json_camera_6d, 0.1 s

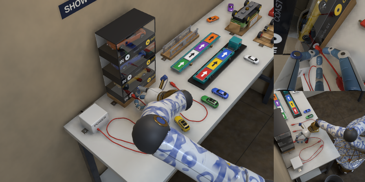R 7 28 1196, -60 -2 80, 45 82 35, 14, tips 0 -10 142, 16 9 145, -15 9 145. Base. Camera 955, -6 -68 -73
{"arm": {"position": [0.007, 0.028, 1.196], "rotation": [0.664, -0.570, 0.484, 0.447, 0.822, 0.354], "gripper": 0.014, "thumb": [0.000, -0.010, 0.142], "index": [0.016, 0.009, 0.145], "middle": [-0.015, 0.009, 0.145]}, "base": [0.000, 0.000, 0.000]}

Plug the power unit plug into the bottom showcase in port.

{"arm": {"position": [0.008, 0.029, 1.195], "rotation": [0.669, -0.567, 0.481, 0.433, 0.823, 0.369], "gripper": 0.020, "thumb": [0.000, -0.018, 0.145], "index": [0.017, 0.009, 0.146], "middle": [-0.016, 0.009, 0.146]}, "base": [0.000, 0.000, 0.000]}
